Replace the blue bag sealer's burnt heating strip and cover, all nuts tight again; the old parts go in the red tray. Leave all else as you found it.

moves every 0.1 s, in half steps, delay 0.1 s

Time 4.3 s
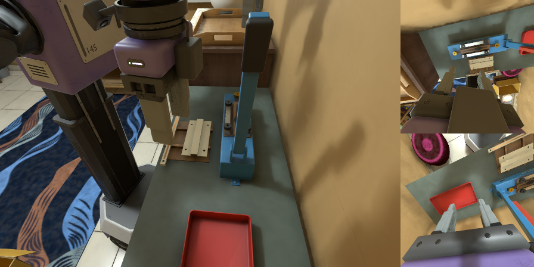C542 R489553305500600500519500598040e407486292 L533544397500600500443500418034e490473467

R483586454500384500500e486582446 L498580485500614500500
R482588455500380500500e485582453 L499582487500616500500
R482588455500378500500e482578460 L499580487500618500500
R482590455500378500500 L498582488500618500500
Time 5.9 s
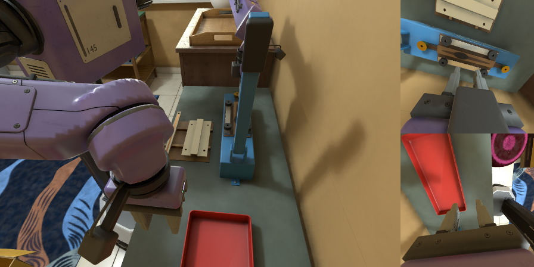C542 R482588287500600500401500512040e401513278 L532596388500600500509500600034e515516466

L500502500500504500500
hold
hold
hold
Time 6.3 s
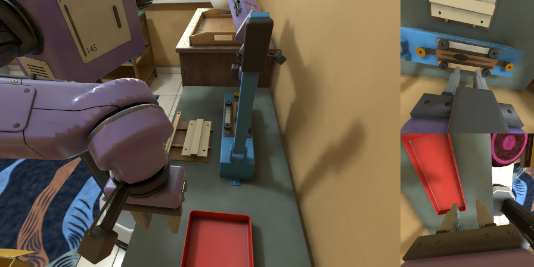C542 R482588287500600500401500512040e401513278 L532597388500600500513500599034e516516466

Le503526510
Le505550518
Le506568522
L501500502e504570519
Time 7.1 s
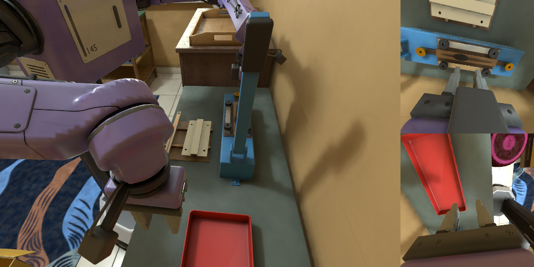C542 R482588287500600500401500512040e401514278 L532597388500600500512500599034e516533470

hold
hold
L489506518500530500500
L477510536500562500500
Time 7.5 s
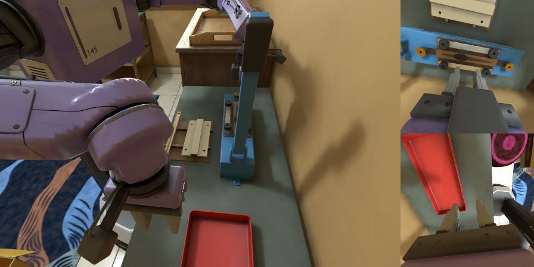C542 R482588287500600500401500512040e401514279 L532597388500600500513500599034e516534470

L464514555500596500500e488524560
L460516564500614500500e483530567
L460520564500618500500e480530566
L467522555501608502500e480528557
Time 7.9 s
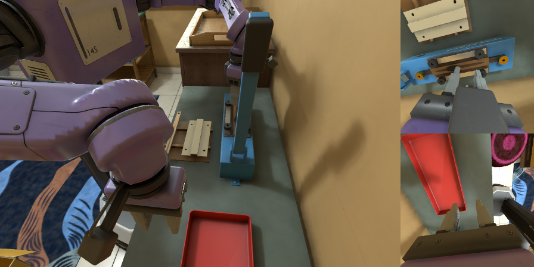C542 R482588287500600500401500512040e401514279 L526600397501600500565500576034e514538482

L474528540501578502500e484520541
L482536526501546502500e489518525
L492540514500520500500e492518511
L497540506e495520503
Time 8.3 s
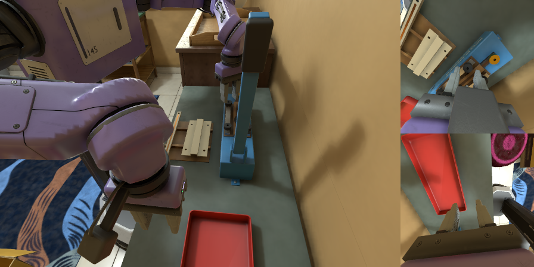C542 R482588287500600500401500512040e401514279 L522605404500600500591500541034e511542487

L498528501
hold
hold
L500500500
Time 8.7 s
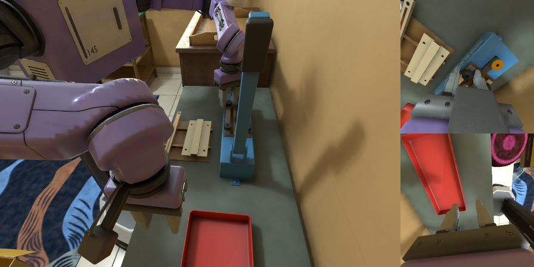C542 R482588287500600500401500512040e401514279 L522609405500600500592500539034e511544487

hold
L500500500500500500466
L501500502
hold
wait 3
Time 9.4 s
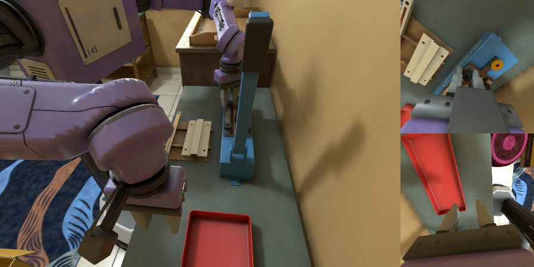C542 R482588287500600500401500512040e401514279 L522609405500600500592500539024e511543487

L500500500500492500500
L500500500500456500500
L500500500500412500500e502492499
L500500500500382500500
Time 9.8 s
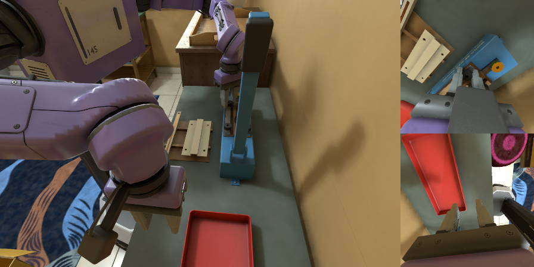C542 R482588287500600500401500512040e401514279 L522609405500600500581500559024e511542487

L500500500500370500500e503486498
L500500500500368500500
L500500500500368500500e503486498
L500500500500368500500
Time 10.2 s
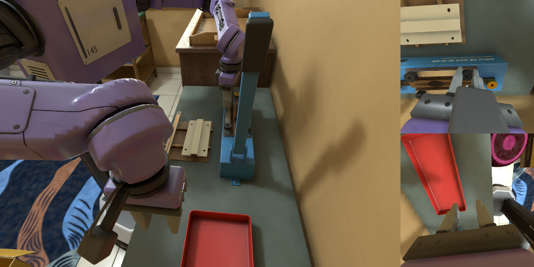C542 R482588287500600500401500512040e401514279 L522609405500600500514500599024e512540487

L500500500500368500500e502490499
L500500500500368500500
L500500500500366500500e502488499
L500500500500366500500
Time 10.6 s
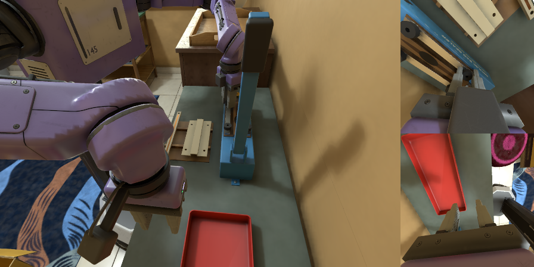C542 R482588287500600500401500512040e401514278 L522609405500600500439500579024e512537486

L500500500500368500500e502488499
L500500500500368500500
L501500502500368500500e502486499
L499500503500368500500
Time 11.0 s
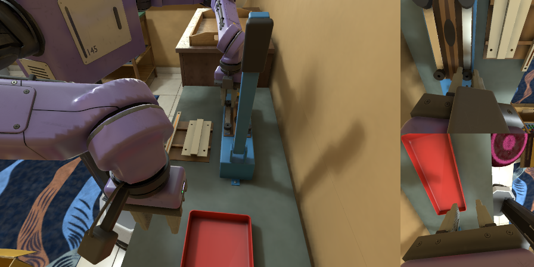C542 R482588287500600500401500512040e401514278 L522609404500600500401500510024e513534485

L498500501500368500500e501486502
L498500501500368500500
L498500501500368500500e503484496
L498500501500368500500
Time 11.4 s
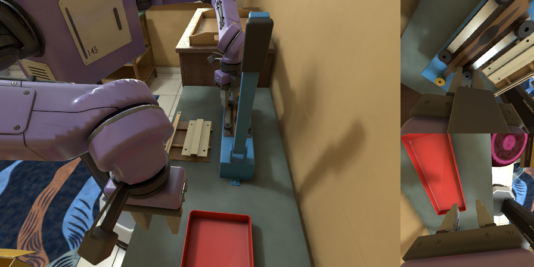C542 R482588287500600500401500512040e401514279 L522609405500600500424500435024e513531485

L498500501500366500500e502486499
L498498501500366500500
L498498501500368500500e502484495
L498500501500368500500
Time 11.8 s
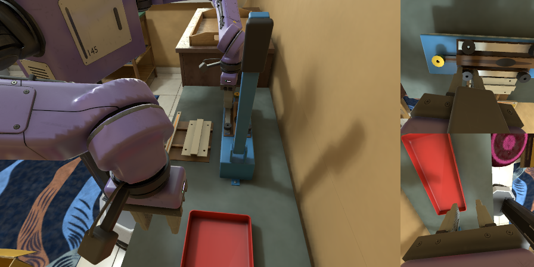C542 R482588287500600500401500512040e401514279 L522609405500600500495500400024e513528484

L498500501500368500500e501484497
L498500501500368500500
L498498501500376500500e501482493
L498500501500412500500
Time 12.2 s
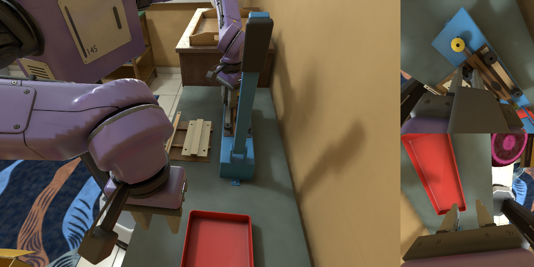C542 R482588287500600500401500512040e401513278 L522609405500600500567500426024e514525483

hold
L500500500500486500500
hold
hold
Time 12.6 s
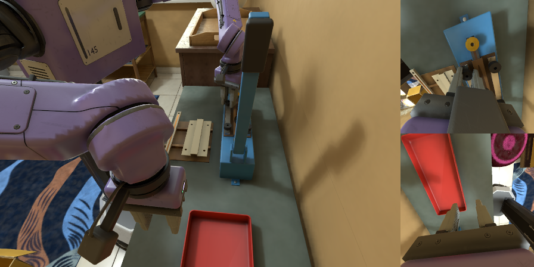C542 R482588287500600500401500512040e401514279 L522609405500600500581500441024e514524482

L500500500500544500510e499510507
L500500500500590500508
L498500501500622500500e499522510
L500500500500630500500
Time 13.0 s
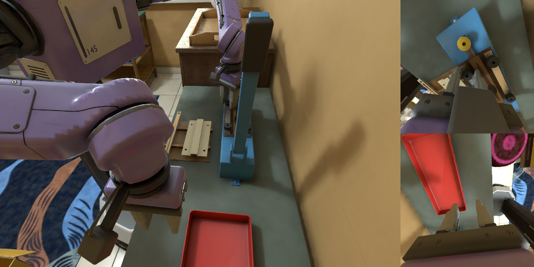C542 R482588287500600500401500512040e401513278 L522609405500600500550500413032e514526483

L500498500500632500500e498522505
L500500500500632500500
L500500500500632500500e499520507
L500500500500632500500
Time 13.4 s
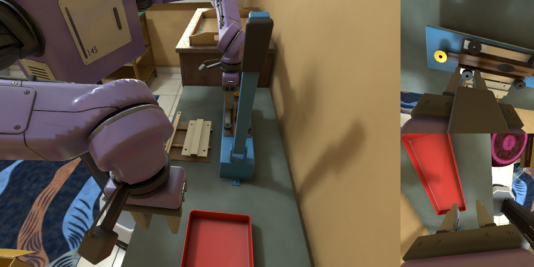C542 R482588287500600500401500512040e401514279 L522609405500600500472500404032e513529484

L500500500500632500500e497522504
L500498500500634500500
L500500500500634500500e497522504
L500500500500632500500
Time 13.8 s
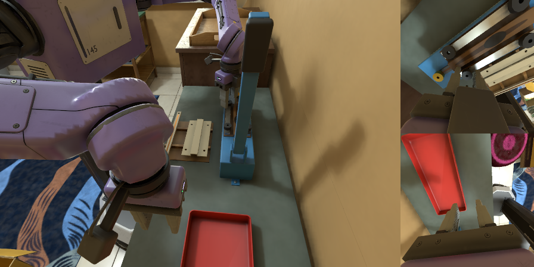C542 R482588287500600500401500512040e401513278 L522609405500600500411500455032e513532485

L500500500500632500500e497522504
L500500500500632500500
L498500501500632500500
L500500500500632500500e497514504
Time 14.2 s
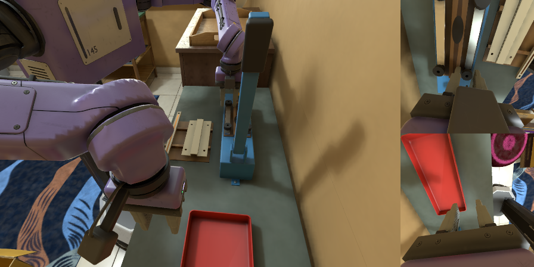C542 R482588287500600500401500512040e401514279 L522609405500600500405500533032e513535486

L500500500500632500500
L500500500500632500500e496522505
L500500500499632498500
L500500500500632500500
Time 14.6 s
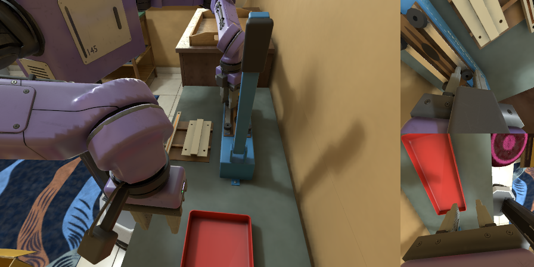C542 R482588287500600500401500512040e401513278 L522609405500600500458500591032e512538486

L500500500500632500500e497514504
L500500500500632500500
L500500500498632501500e496518505
L500500500498632501500
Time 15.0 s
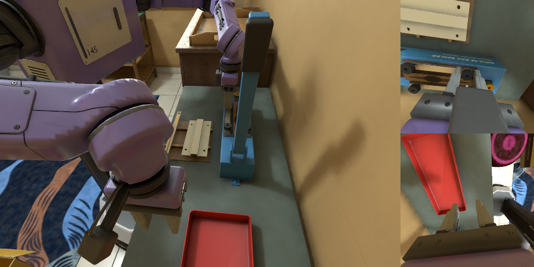C542 R482588287500600500401500512040e401514279 L522609405500600500536500593032e512541487

L498500501500632500500e496516505
L500500500500618500487
L500500500500544500500e498508501
L500500500500458500500
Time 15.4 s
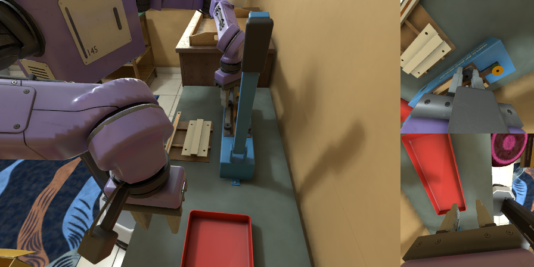C542 R482588287500600500401500512040e401514279 L522609405500600500586500551023e511543487

L500500500500396500500e502492499
L500500500500372500500
L500500500500368500500e502490499
L500500500500368500500
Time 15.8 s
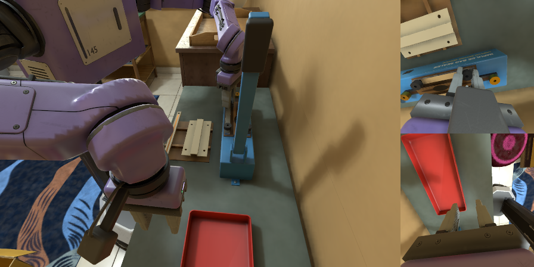C542 R482588287500600500401500512040e401514279 L522609405500600500534500594023e512541487

L500500500500368500500
L500500500500368500500e503484498
L500500500500368500500
L500500500500368500500e502490499
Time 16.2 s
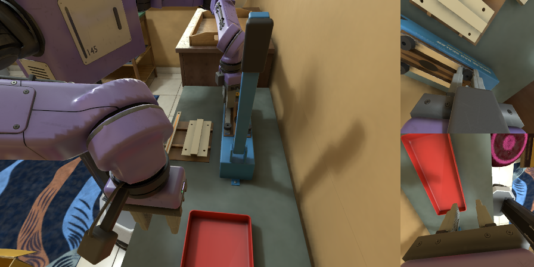C542 R482588287500600500401500512040e401514279 L522609405500600500456500590023e512538486

L500500500500366500500
L501500502500366500500e502486499
L501500502502368499500
L501500502502368499500e503484496
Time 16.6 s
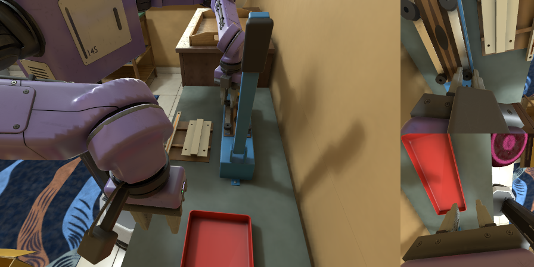C542 R482588287500600500401500512040e401514279 L522609404500600500405500530023e513535486

L499500503502368499500
L499500503500368500500e502488495
L498500501500368500500
L498500501500368500500e503486496
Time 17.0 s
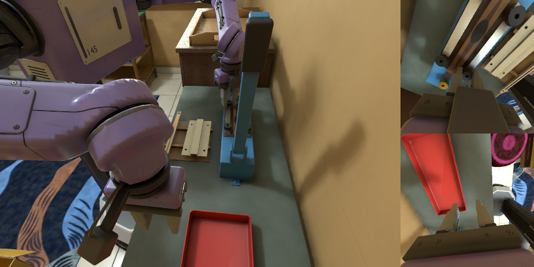C542 R482588287500600500401500512040e401513278 L522609404500600500412500452023e513532485

L498500501500368500500
L498500501500368500500e503486496
L498500501500366500500
L498500501500366500500e502486495
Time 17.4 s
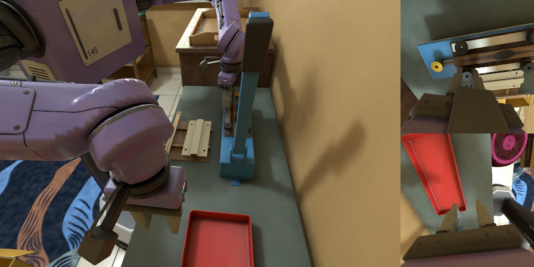C542 R482588287500600500401500512040e401514279 L522609405501600500474500403023e513529484

L498500501498368501500
L498500501498368501500e500484500
L498500501500368500500
L498500501500374500500e501482493
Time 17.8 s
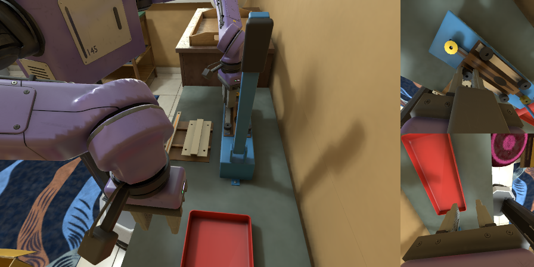C542 R482588287500600500401500512040e401513278 L522609405500600500552500415023e514525483

L498500501500412500500
hold
hold
L500500500500498500500
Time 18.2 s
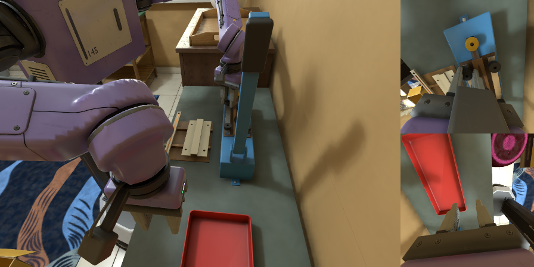C542 R482588287500600500401500512040e401514279 L522609405500600500581500441023e514524483

hold
L500500500500506500510
L500500500500544500508
L500500500500588500500e499516507
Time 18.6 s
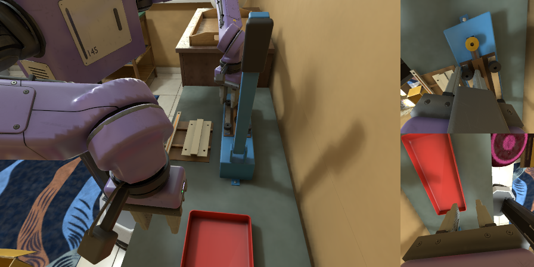C542 R482588287500600500401500512040e401514279 L522609405500600500576500435031e514524482

L500498500500620500500
L498500501500630500500e499524510
L500500500500632500500
L500500500500632500500e499524510
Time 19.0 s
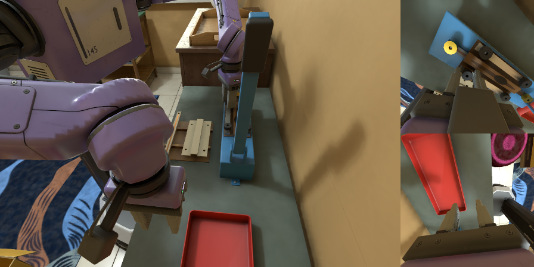C542 R482588287500600500401500512040e401514278 L522609405500600500511500401031e513527484

L500500500500632500500
L500500500500632500500e497524504
L500500500500632500500
L500500500500632500500e498518501
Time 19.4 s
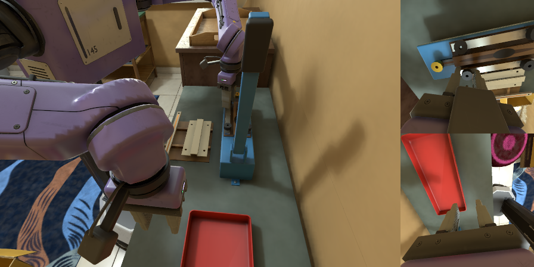C542 R482588287500600500401500512040e401514278 L522609405500600500436500423031e513531485

L500500500500632500500
L498500501500632500500e497520504
L500500500500632500500
L500500500500632500500e497522504
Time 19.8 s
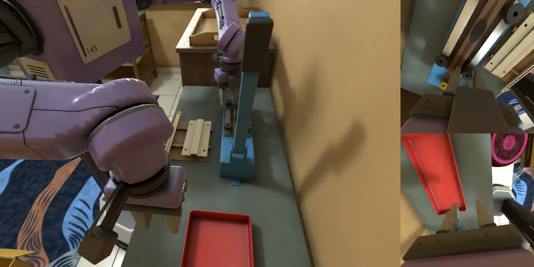C542 R482588287500600500401500512040e401514278 L522609405500600500400500493031e513534486

L500498500500632500500
L498500501500632500500e497518506
L500500500500632500500
L500502500500632500500e497520502
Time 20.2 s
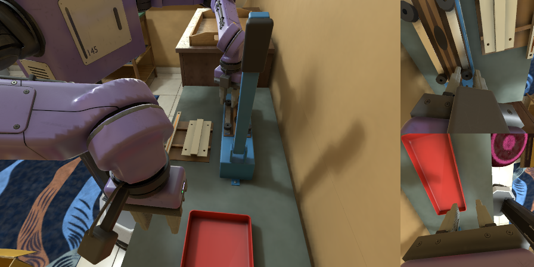C542 R482588287500600500401500512040e401514279 L522609405500600500426500567031e512537486

L500500500500632500500
L500500500500632500500
L500500500499634498500e497518502
L500500500499634498500
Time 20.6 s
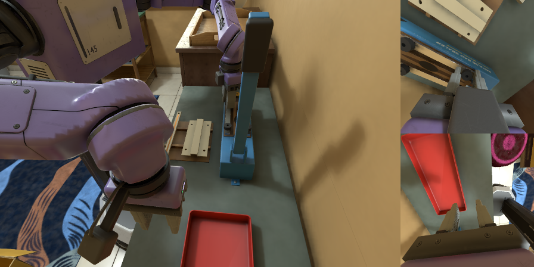C542 R482588287500600500401500512040e401513278 L522609405500600500497500600031e512539486

L500500500500632500500
L500500500500632500500e497516502
L500500500500632500500
L500500500500618500487
